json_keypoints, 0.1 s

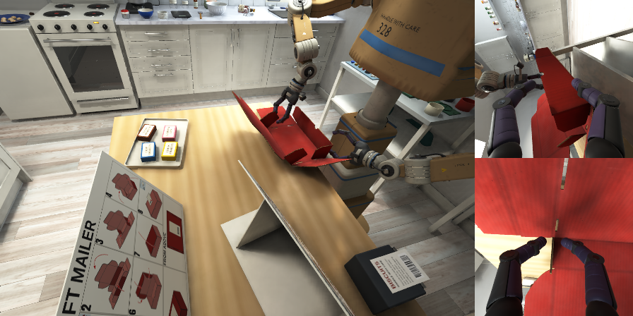R 409 -127 893, 37 2 -93, -7 100 0, 23, tips 0 -20 146, 0 20 147. L 249 82 896, 25 -94 -24, 14 28 -95, 59, tips 0 38 146, 0 -38 147. Base. Camera 859 628 1465, -25 -67 -70, -96 28 6
{"right": {"points": [364.4, -130.2, 1004.3, 410.7, -149.1, 893.1, 407.5, -105.8, 892.9], "thumb": [0.0, -20.4, 146.2], "index": [0.0, 19.7, 146.9]}, "left": {"points": [219.2, 194.2, 925.4, 254.5, 92.8, 858.6, 243.5, 70.5, 934.0], "thumb": [0.0, 38.1, 146.3], "index": [0.0, -37.9, 146.9]}, "base": [0.0, 0.0, 0.000]}

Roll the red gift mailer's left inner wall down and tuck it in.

{"right": {"points": [364.5, -130.5, 1004.2, 411.1, -149.5, 893.0, 407.6, -105.6, 892.8], "thumb": [0.0, -20.7, 146.2], "index": [0.0, 19.6, 147.0]}, "left": {"points": [219.3, 194.3, 925.2, 254.5, 92.8, 858.7, 243.6, 70.6, 933.6], "thumb": [0.0, 37.9, 146.3], "index": [0.0, -37.6, 146.9]}}
